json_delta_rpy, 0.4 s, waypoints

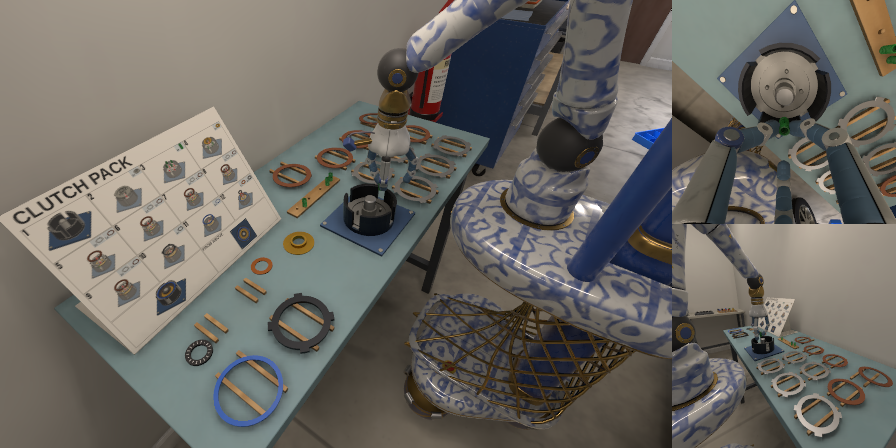R 369 185 116, 1 0 -100, 38 -92 0, 39, tips 0 -13 146, 11 8 146, -49 28 147. Base. Camera 82 780 604, 42 -59 -69, -81 -58 0

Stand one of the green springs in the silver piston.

{"arm": {"position": {"x": -4.1, "y": -0.5, "z": -32.1}, "rotation": {"roll": -0.1, "pitch": 0.2, "yaw": -7.0}, "grip": 0.18, "thumb": {"thumb_x": 0.0, "thumb_y": 3.4, "thumb_z": -1.5}, "index": {"index_x": -3.4, "index_y": -4.3, "index_z": -2.4}, "middle": {"middle_x": 0.4, "middle_y": -0.2, "middle_z": 0.2}}, "base": {"forward": 0.3, "left": -0.2, "turn_left": 0.0}}
